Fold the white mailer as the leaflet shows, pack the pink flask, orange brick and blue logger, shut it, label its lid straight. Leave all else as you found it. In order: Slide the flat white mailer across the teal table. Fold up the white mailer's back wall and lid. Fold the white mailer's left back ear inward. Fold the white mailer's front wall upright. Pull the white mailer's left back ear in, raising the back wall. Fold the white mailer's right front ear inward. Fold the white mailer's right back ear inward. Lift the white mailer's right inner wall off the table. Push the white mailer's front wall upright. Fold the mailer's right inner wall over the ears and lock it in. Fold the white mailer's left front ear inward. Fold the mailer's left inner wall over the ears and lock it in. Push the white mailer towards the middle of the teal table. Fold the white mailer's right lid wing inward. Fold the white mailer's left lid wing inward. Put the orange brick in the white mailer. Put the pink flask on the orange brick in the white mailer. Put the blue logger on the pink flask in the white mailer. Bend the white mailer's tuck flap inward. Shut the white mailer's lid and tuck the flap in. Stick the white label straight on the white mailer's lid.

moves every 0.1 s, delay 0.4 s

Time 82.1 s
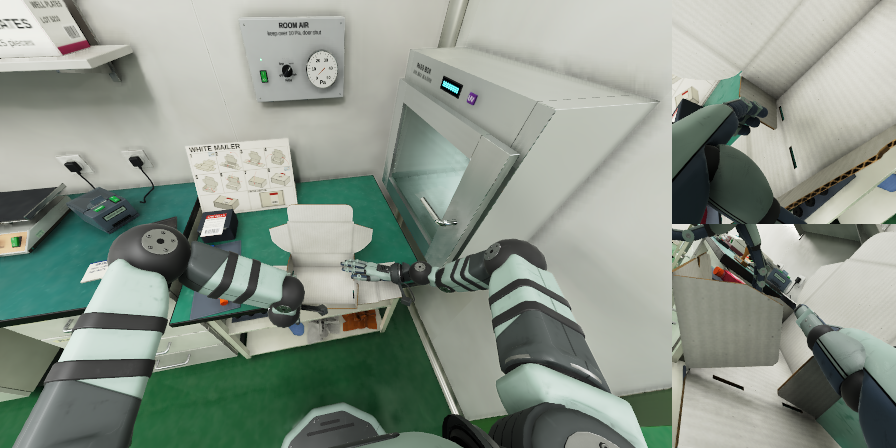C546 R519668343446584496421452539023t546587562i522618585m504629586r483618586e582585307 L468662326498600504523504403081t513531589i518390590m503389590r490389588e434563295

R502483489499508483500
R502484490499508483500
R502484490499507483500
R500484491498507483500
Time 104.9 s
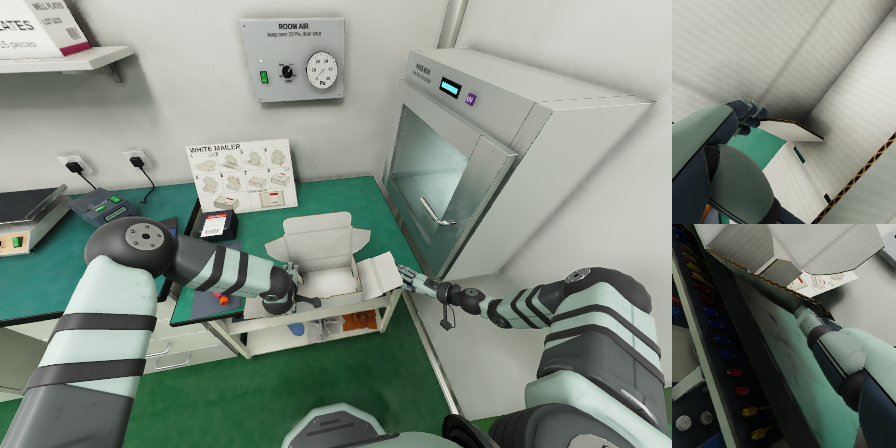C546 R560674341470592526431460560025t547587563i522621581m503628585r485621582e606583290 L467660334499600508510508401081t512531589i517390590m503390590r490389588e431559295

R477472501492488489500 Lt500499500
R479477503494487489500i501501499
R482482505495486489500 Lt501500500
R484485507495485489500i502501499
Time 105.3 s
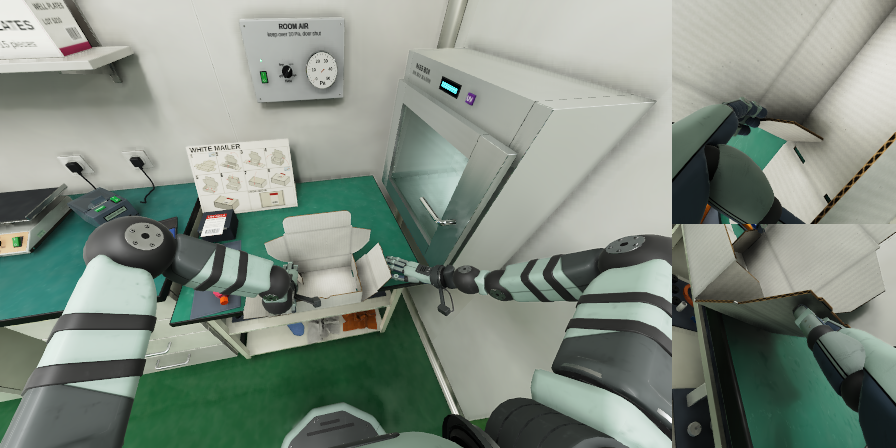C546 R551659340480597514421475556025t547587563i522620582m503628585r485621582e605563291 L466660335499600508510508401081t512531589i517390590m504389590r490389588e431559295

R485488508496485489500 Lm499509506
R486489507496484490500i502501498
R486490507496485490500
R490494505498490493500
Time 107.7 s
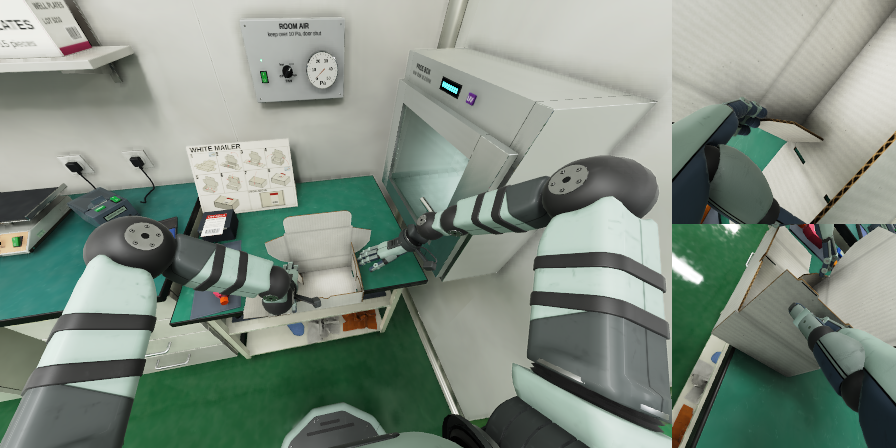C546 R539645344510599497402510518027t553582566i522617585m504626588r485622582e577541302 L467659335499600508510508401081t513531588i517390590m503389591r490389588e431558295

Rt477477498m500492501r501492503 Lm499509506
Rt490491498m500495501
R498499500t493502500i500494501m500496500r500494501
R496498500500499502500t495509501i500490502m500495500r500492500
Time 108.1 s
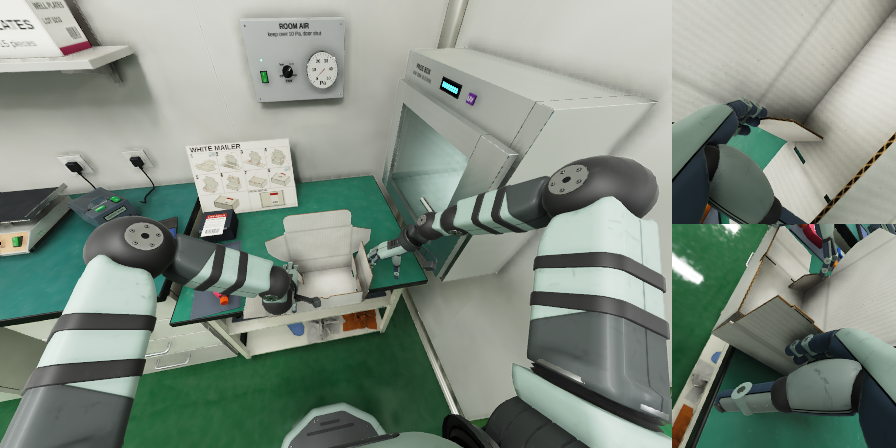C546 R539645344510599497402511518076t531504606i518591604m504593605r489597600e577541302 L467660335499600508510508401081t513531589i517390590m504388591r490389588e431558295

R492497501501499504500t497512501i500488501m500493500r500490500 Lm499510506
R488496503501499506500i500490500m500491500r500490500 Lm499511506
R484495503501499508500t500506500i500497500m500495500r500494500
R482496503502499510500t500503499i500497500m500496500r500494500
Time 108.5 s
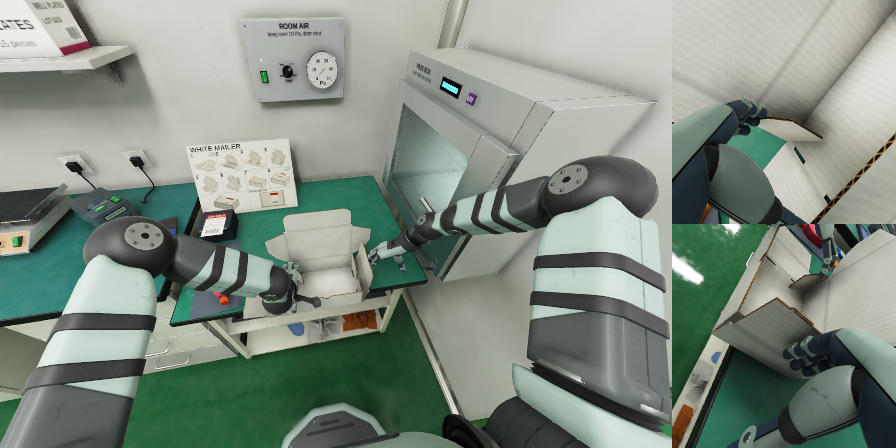C546 R539645344510599497402510518081t514492604i518586605m503586606r490589602e577541302 L467660335499600508510508401081t513531589i517390590m503388590r490389588e431558295

R480497502502498512500t500498499i500499500m500500499r500496500 Lm500511505
R480500501502497512500t500506501i500491500m500495500 Lt500500499m500512505
R480504500502497513500t501521499i500484499m500490499
R480507499502496513500t502535494i500478497m500487498r500499500
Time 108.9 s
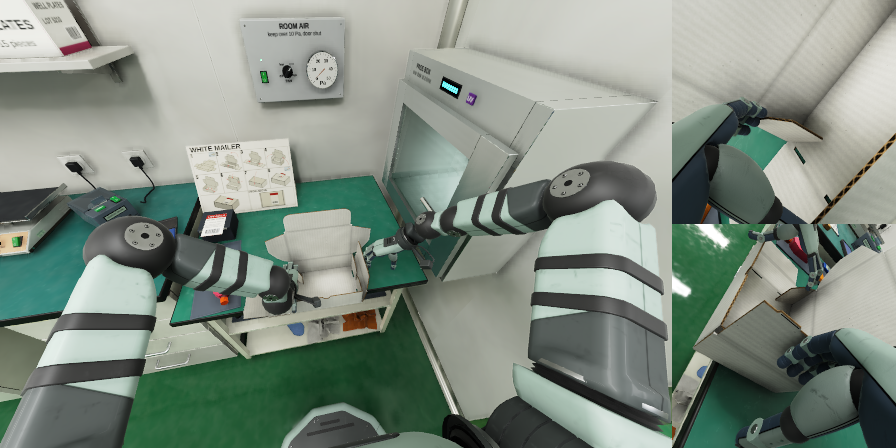C546 R533644346500600499401500516060t513504606i518576606m504577606r490578602e579543302 L467659335499600508510508401081t513531589i517390590m503388591r490389588e431558295

R481511499501496512500i500485497
R481515498501496510500t499484500i500513501m500507501 Lm500507505
R481517499501495507500i500520502m500513502
R483518499500494502500m500511501
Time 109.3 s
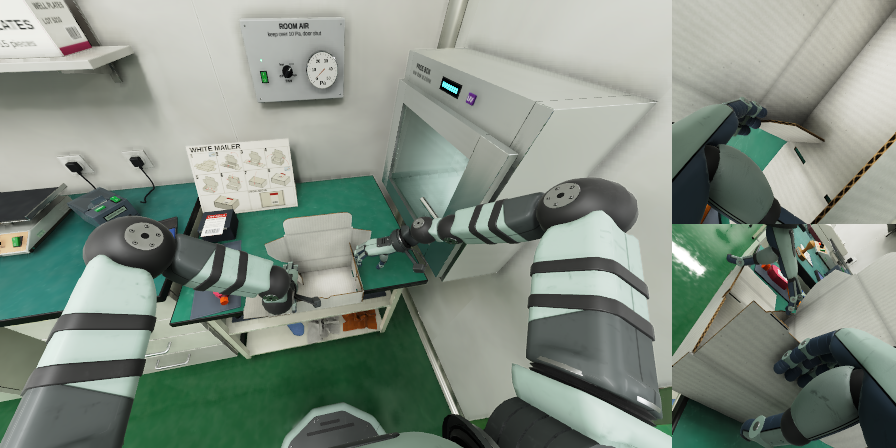C546 R524644346481598502403481512039t513515606i518564605m503569605r490575602e582550304 L467659335499600508510508401081t513531589i517390590m503392591r490389588e431558295

R485517500500493496500i500513500m500504500 Lm500507505
R488514501500492491500i500508499 Lm499506505
R491510501500493487500i500506499m500499500
R494509501501494484500i500501500 Lt500500501
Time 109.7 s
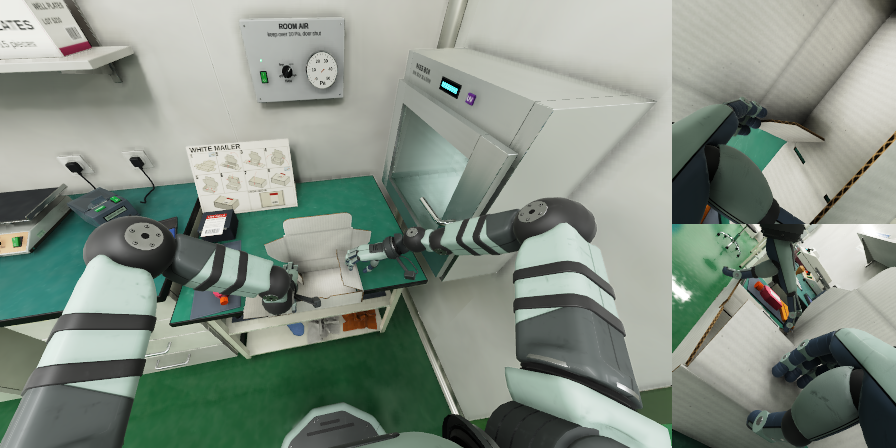C546 R516650346468595501405468505045t513512605i517566605m503573605r490574602e581561308 L467660335499600508510508401081t513531588i517390590m503391591r490389588e431558295

R494509501501494483500i500498501
R494508501501495482500
R495506500502497484500
R497503500i500499500m500501501
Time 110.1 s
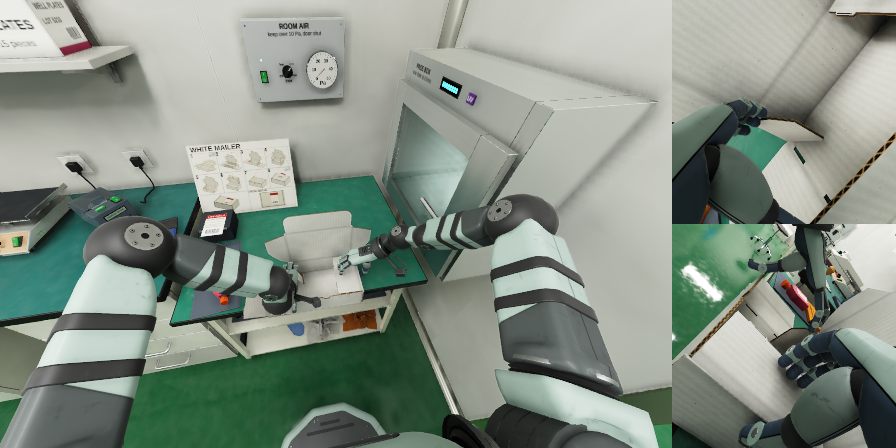C546 R513656346482598498402482494057t512505605i517577605m503573605r490574602e572562311 L467660335499600508510508401081t513531588i517390590m504389591r490389588e431558295

Lt499499500
Rt500502500m500499501
Rt501508500i500497500m500497500 Lm499509506
Rt501513499i500494500m500495499
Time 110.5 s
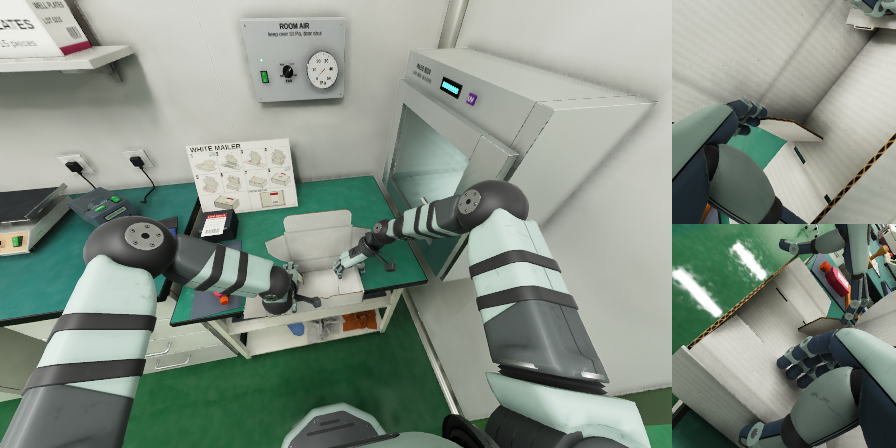C546 R512658347505600500401505488056t512505605i517574606m503573605r490574602e559557313 L467659335499600508510508401081t513531589i517390590m504388591r490389588e431558295

R499501500500500499500r500495500
Rt500512499i500495500m500494500r500494500
R498501499t501522496i500489499m500492499 Lm499511505
R498503500t503534491i500483498m500489499 Lt501500500
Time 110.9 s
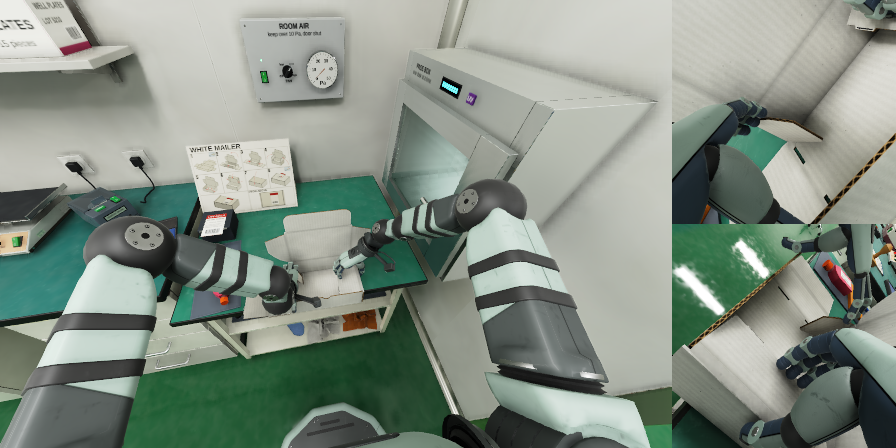C546 R512659347505600500401505488053t513508605i517573606m503574605r490574602e558556313 L467659335499600508510508401081t512531589i517390590m503388591r490389588e431558295

R498505500i500485497m500490498
R497508500t503534488i500481495m500487498r500497500 Lt501500500m501510505
R496510499t502529488i499481494m500488498r500494500
R495512499t501528488m500490498r500491500 Lm503510505
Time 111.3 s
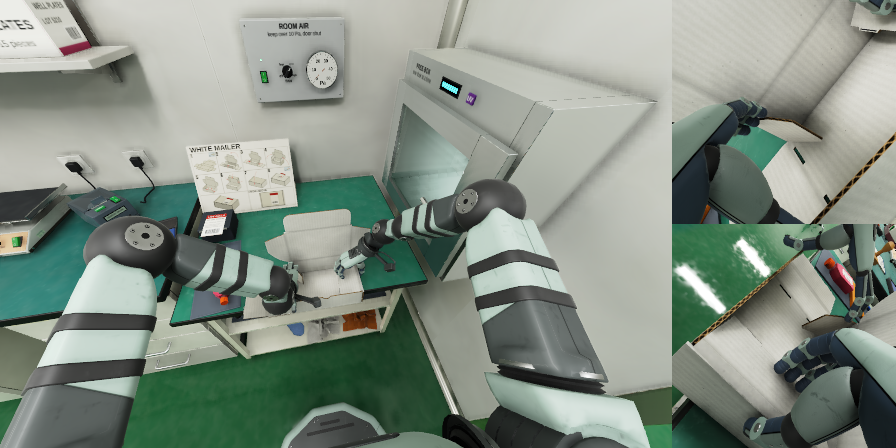C546 R512659347506600500401506488042t513513604i517566605m503568605r490568602e558556313 L467660335499600508510508401081t512531589i517390590m503389591r490389588e431558295

R495511500t502525490i499487496m500492499r500489500
R494510499t502524490i500491497m500495499r500490500 Lm504510505
R495510499m500496500
R496511499 Lm505509505
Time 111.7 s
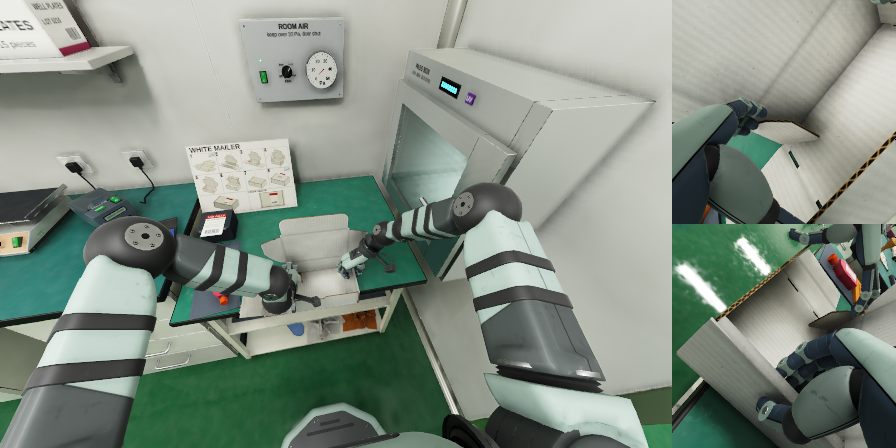C546 R513662347506600500401506488010t514530601i517551603m503554602r490564602e557558314 L466660335499600508511508401081t513531589i517390590m500389591r489389588e431559295

R497512499t503524489
R497513499
R498512499
R499512499
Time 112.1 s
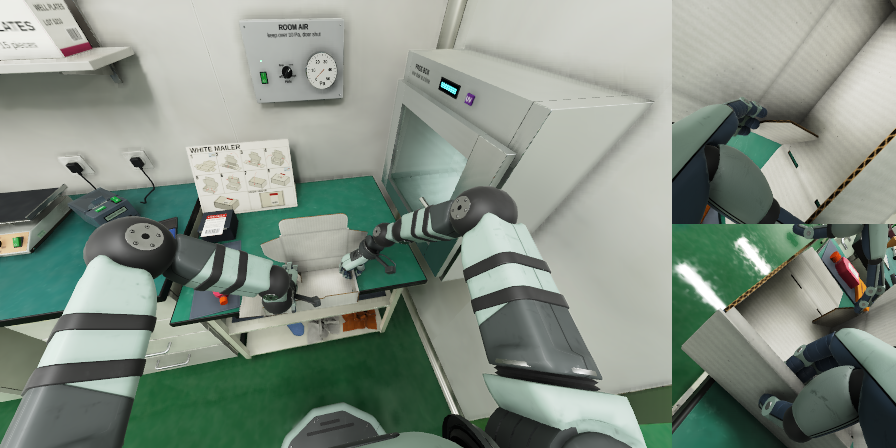C545 R513663348506600501401506488004t514531601i517547601m503548602r490553602e557560315 L466660335499600508511508401081t513531589i517390590m502390591r490389588e430559295

R499512499 Lm503509506
R500512499499500500500
R501512499499500502500 Lm503509506
R501512499499500503500
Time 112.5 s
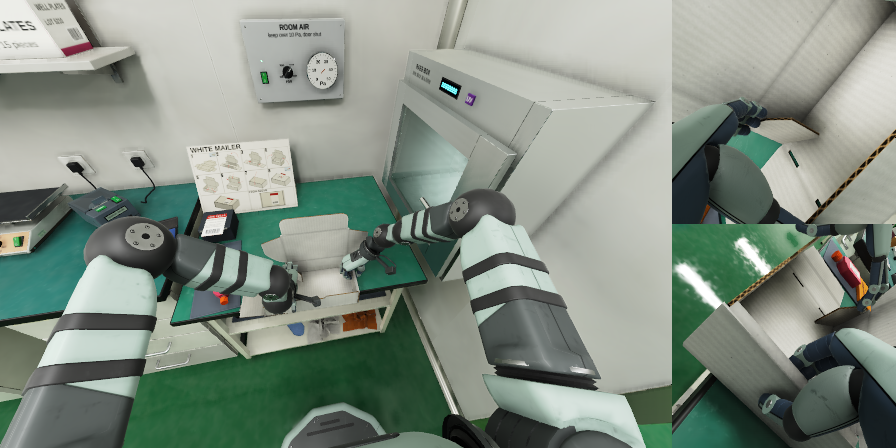C545 R514665348505600501401505488004t514531601i517547601m503549602r490553602e558562315 L466660335499600508511508401081t513531589i517390590m503390591r490389588e431559295

R502512499498500504500
R502512499498500506500 Lm501510505
R502512499498500507500
R503512499499500507500
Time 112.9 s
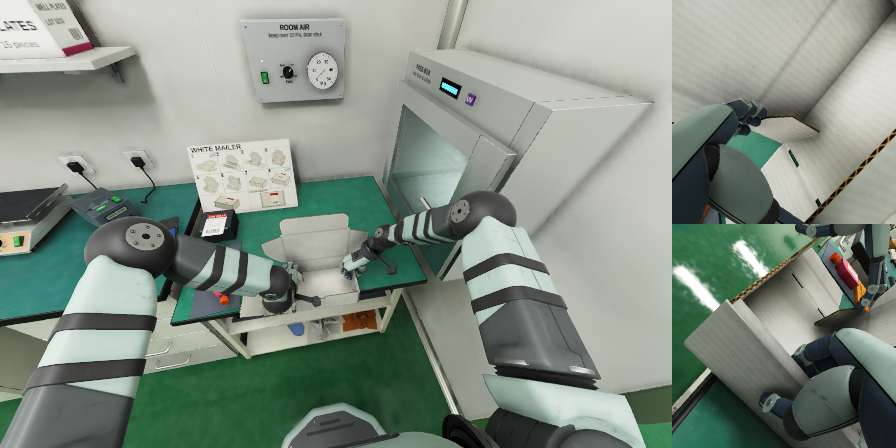C545 R514665349503600501401503488004t514533601i517548602m503549602r490553602e559563315 L466660335499600508511508401081t513531589i517390590m505389591r490389588e431559296

R504511499499500508500 Lm501510505
R504511499498501508500t502519490i500489496r500495498
R504511499498501509500
R503510499498501509500 Lm501509505
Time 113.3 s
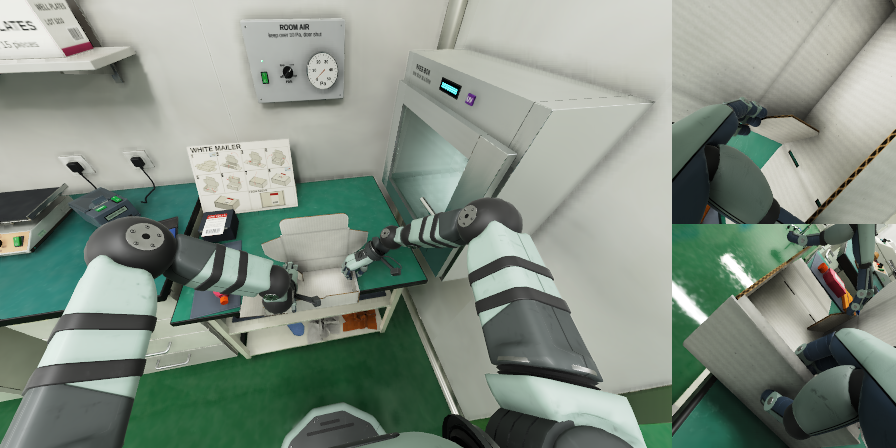C545 R515665349493600499401493487003t515535600i517550602m503551603r490553602e563566315 L466660335499600508511508401081t513531589i517390590m504389591r490389588e431559296

R504510499498500507500
R504509499498500505500 Lm500509505
R504509499499501503500
R504509499499501502500
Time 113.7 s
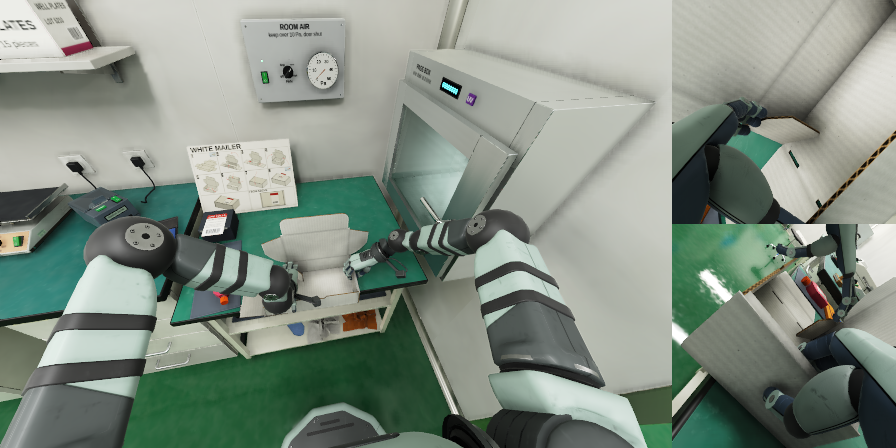C546 R515665349479598497403479487003t515537599i518552603m503553604r489554602e569572314 L467660335499600508511508401081t513531589i517390590m504390591r490389588e431559295

Rt502515493m501492497r501494498
hold
L500506498
Lm501508504
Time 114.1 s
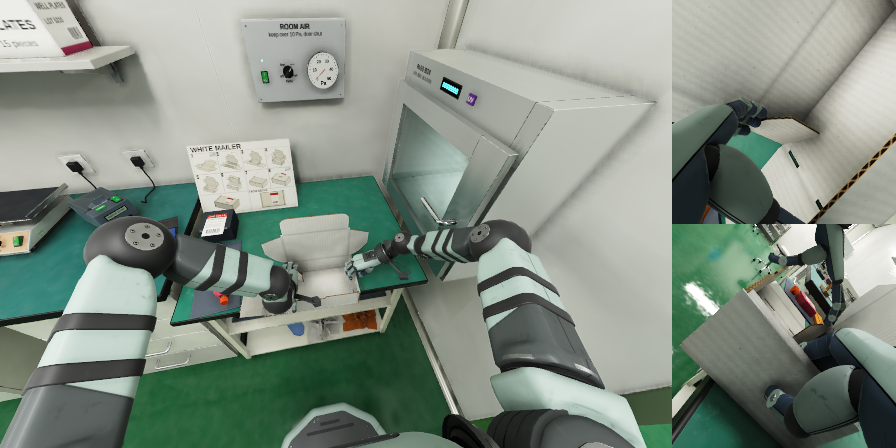C546 R516665348471596496405471487003t515538599i518553603m503554604r489555602e573577313 L467660335499600508511508401081t513531589i517390590m504390591r490389588e431559295

Rt501512494 L500505498
R504510499499501497500t501509496i499488496m500493497r500494498 L500500498t499500500
R504511499500501496500t500507497i499490497r500495498 L499494498
R504513499500502493500t500505498i499491498m500495498 L496486498496503500500
R505516499500502491500t500504499i500492498r500496499 L491480497495506500500t501500500m500501501
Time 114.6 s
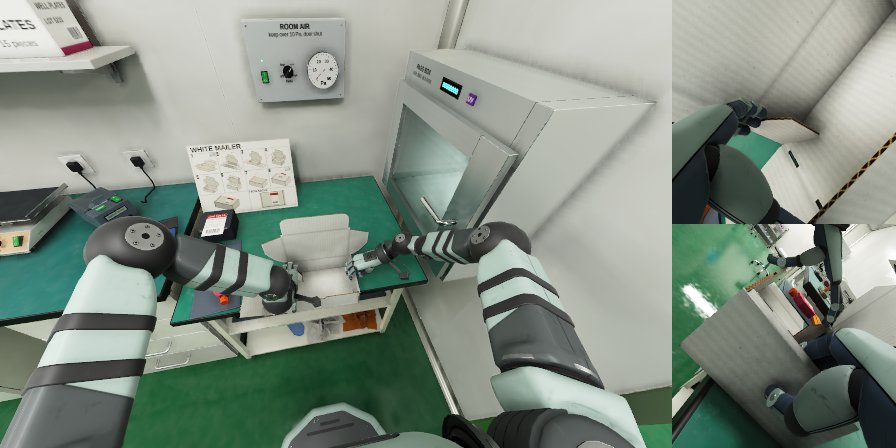C546 R516665348470595496406470487003t515539599i518554604m504554604r490555603e573579313 L467660335499600508511508401081t513531589i517390590m503390591r490389588e432559295

R505518499500501489500t500502500m500495499r500496499 L484482495494509501500t501500500m499494497
R506517499501501489500i500492498r501496499e491497503 L478487494493513501500m499493496
R504513499501501491500t500505499i500490498m500493499 L476490493493515501500m499494497
R504510498501501492500t500506498m500494499r500499500 L475491491493516501500
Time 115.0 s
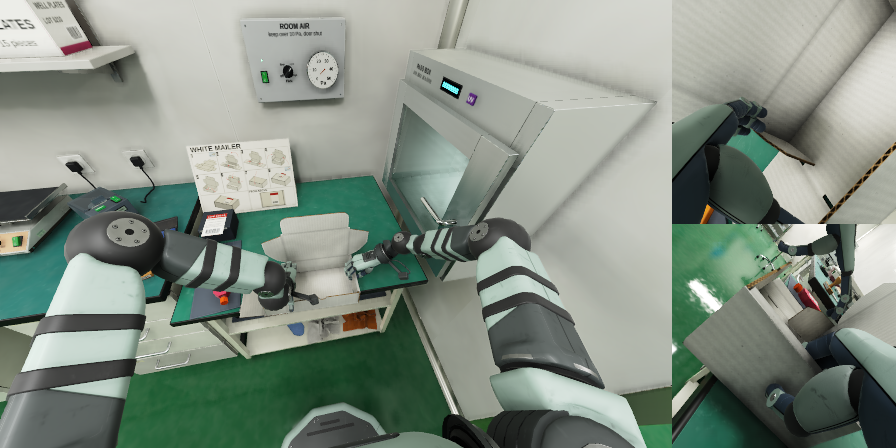C546 R516666348475597497404475487003t515539598i517555604m504556604r489556602e572577313 L465655334499600504508504400081t512531589i517390590m504397595r490389588e430555294

R505509498 L474492491493516501500e468495480
R505509498499500497500 L475493492492516501500e472497481
L476493493493516502500
R505508498499501498500 L478494493494514502500
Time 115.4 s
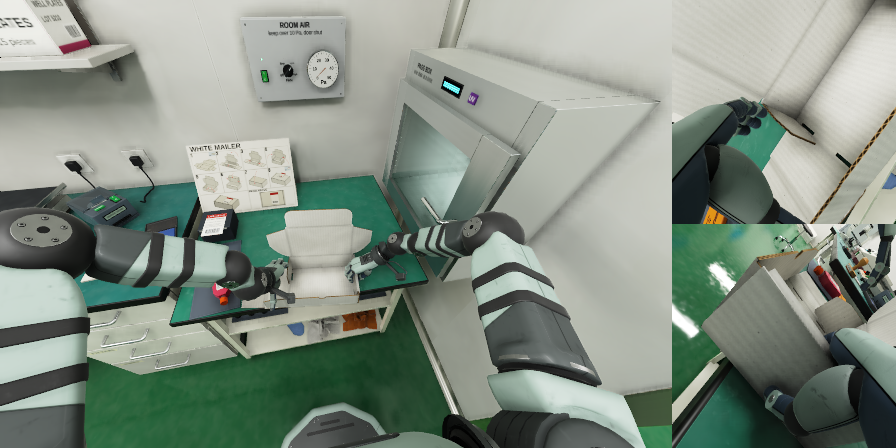C546 R518670348488599498402487487004t515538600i518555604m504554605r490554602e569574313 L456650330497600494489494401081t513531589i517390590m503390591r490389588e417547286

L484496494495511501500
R505508498 L490497497496507501500
L495498498498503501500
hold
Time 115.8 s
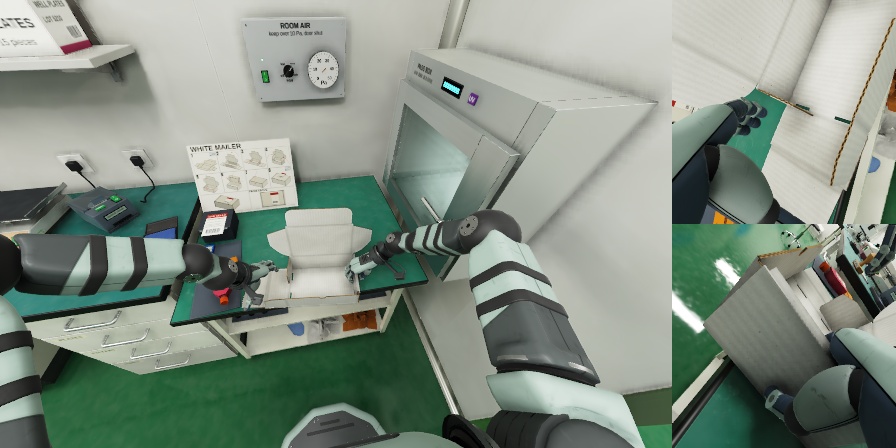C546 R518670348490600498401490487004t515538599i518555605m504554605r489554602e567573314 L445647327493599485466484407081t513531589i517390590m503390591r490389588e406545278

hold
L502500501500500500500
hold
hold
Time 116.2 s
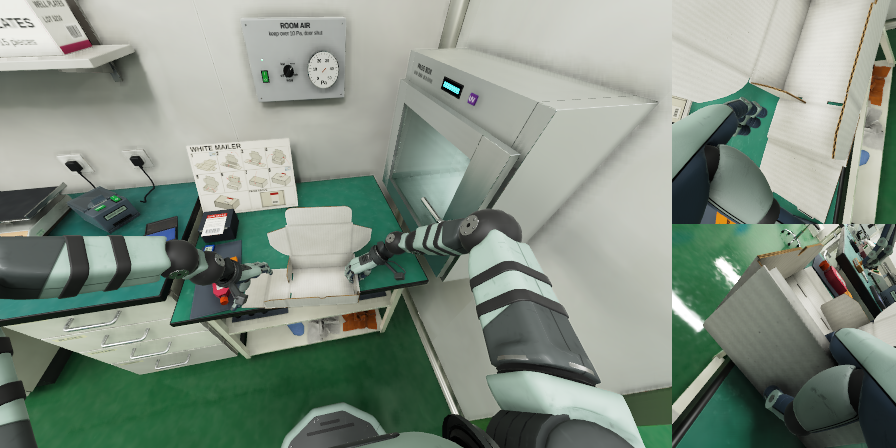C546 R518670348490600498401490487004t515538600i518555605m504554605r489554602e567572314 L441646325491598481458479412081t513531589i517390590m503390591r490389588e402543274

hold
L501500499
Rt501505499i499493498m500495499
Rt499493504i500508500m500504500r500502501
Rt498466506i500532497m500523500r500511501
Rt499442496i501548490m500542494r499534497
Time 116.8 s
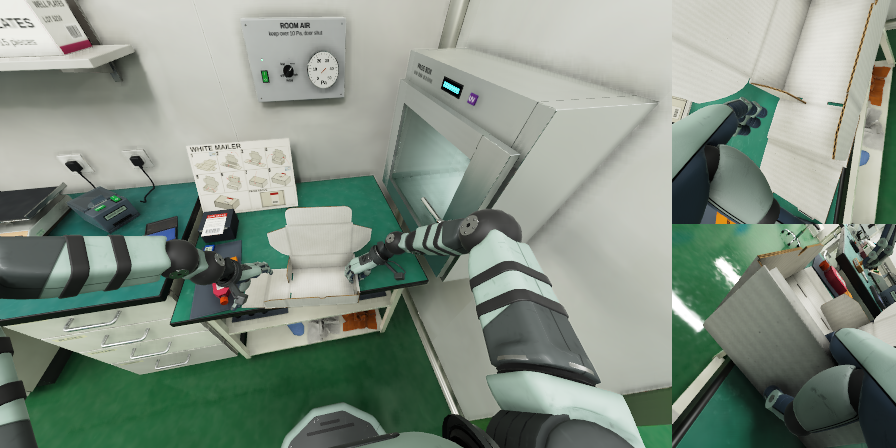C546 R518670348490600498401490487004t515538600i518555605m504554605r489554602e567572314 L441646325491598481458479412081t513531589i517390590m503390591r490389588e402543274

Rt498443489i500544486m500546489r500547489
R503506498500500499500t500458488i500526488m500536486r501542486
Rt500476486i500512492r501526487
Rr501512493
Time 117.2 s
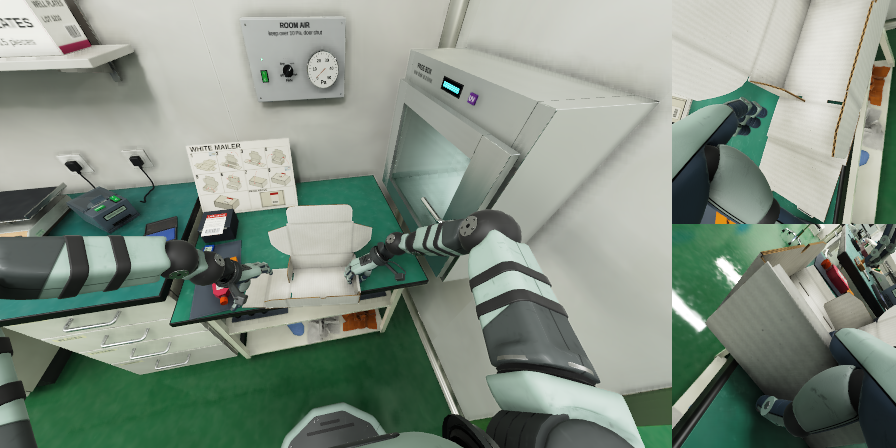C546 R518671348491600498401491487034t513523605i518573605m503566606r489560603e567573314 L441646325491598481458479412081t513531589i517390590m503390591r490389588e402543274

Rm500503498r500505497
Rm500501499 Lt502498502i501500500
Rr500501499 Lt521485509i502497498m500497500
Lt546458507i503495497m500494500r499497499
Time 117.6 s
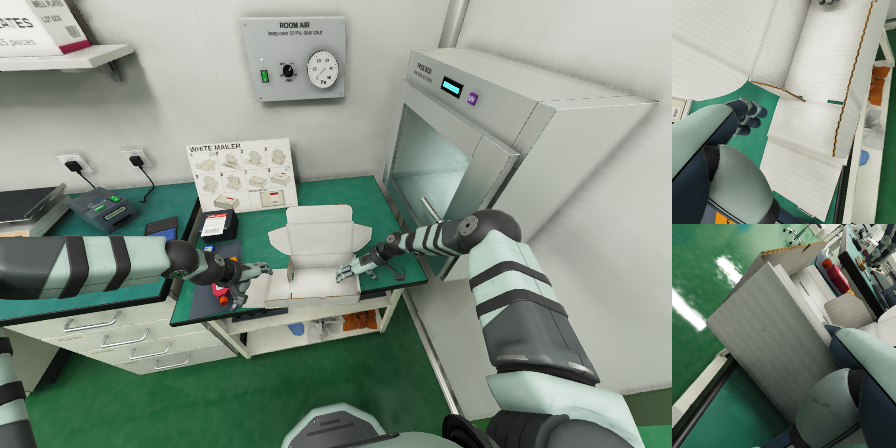C546 R518671348491600498401491487081t513472592i518608591m503609592r489608590e567572314 L441646325491598481458479412081t513531589i517390590m503390591r490389588e402543274

Lt554430493i504493495m501486497r497495498
Lt533412473i503495495m501487496r496491495
Lt494417464i502495495m501489495r497495497
Lt477446475
Lt477474489m500498499r499499499
